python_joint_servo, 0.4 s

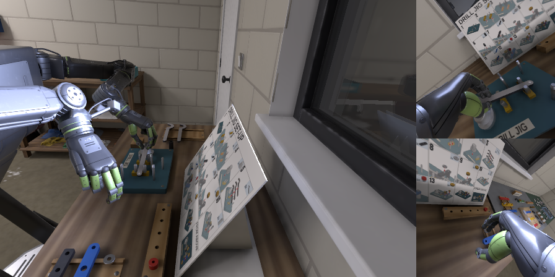R joints 106 55 -109 126 -120 96 -65, 439 -272 124, 0 0 -100, 71 -70 0, 47, tips 15 16 124, 24 78 125, 6 78 126, -10 40 66, -22 39 59. L joints 83 32 -97 122 33 -82 95, 467 41 80, 16 -8 -98, -99 5 -16, 8, tips 13 -35 124, 23 -56 124, 5 -61 127, -10 -43 56, -22 -42 51. Torso joints 423. Base. Camera 638 -717 478, 7 90 -43, 100 -5 6
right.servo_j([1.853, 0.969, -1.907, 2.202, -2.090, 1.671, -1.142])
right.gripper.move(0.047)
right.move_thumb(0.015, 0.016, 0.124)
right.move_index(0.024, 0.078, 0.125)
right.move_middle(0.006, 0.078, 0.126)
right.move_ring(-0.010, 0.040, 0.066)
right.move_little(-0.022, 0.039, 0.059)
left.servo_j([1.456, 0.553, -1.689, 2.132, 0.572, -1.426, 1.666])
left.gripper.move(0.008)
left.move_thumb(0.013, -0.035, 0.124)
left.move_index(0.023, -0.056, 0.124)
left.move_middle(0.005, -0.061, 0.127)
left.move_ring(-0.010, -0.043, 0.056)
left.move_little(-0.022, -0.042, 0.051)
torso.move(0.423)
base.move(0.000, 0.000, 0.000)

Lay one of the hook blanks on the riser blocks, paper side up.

right.move_thumb(0.015, 0.015, 0.124)
right.move_little(-0.021, 0.039, 0.058)
left.servo_j([1.397, 0.578, -1.726, 2.187, 0.368, -1.411, 1.741])
left.gripper.move(0.000)
left.move_thumb(0.017, -0.054, 0.118)
left.move_index(0.023, -0.054, 0.123)
left.move_middle(0.005, -0.045, 0.119)
left.move_ring(-0.010, -0.044, 0.056)
left.move_little(-0.021, -0.041, 0.052)
